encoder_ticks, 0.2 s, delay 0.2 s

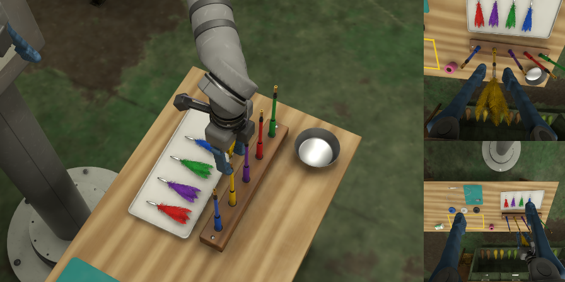R joints 132 30 -78 104 -99 141 -159, 327 -94 545, 0 0 -100, -18 98 0, 124. L joints 107 18 -106 71 -103 103 -164, 624 91 265, 0 0 -100, 3 100 0, 35. Camera 900 -373 1292, -28 41 -87, 87 50 -5
3547,2390,1164,3226,920,3654,235,124,3265,2254,838,2853,874,3215,181,35

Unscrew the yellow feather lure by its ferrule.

3546,2390,1164,3226,920,3654,234,124,3267,2249,833,2849,875,3219,161,0
